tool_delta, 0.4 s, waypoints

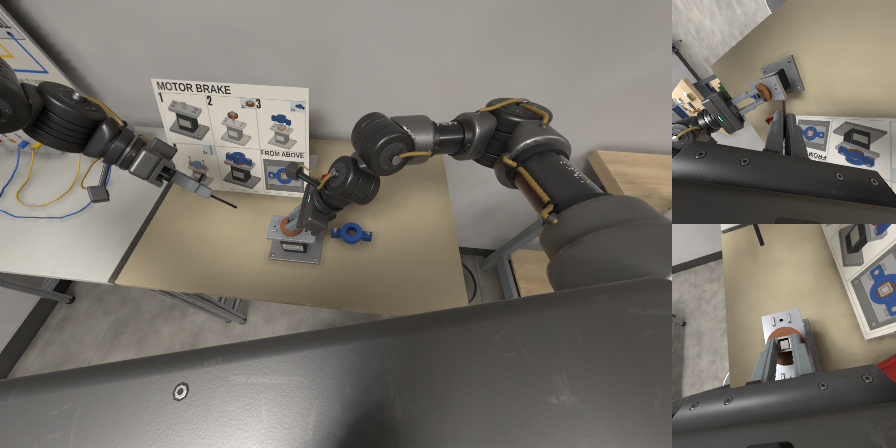R -103 483 297, -64 76 7, 12 0 99, 21. L -272 388 312, 60 80 -1, -60 45 66, 5. Base. Head -8 59. Camera 1466, 0 86 51, 100 0 0

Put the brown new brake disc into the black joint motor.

R496500505500500500479 L500500500500500500495 B500500500
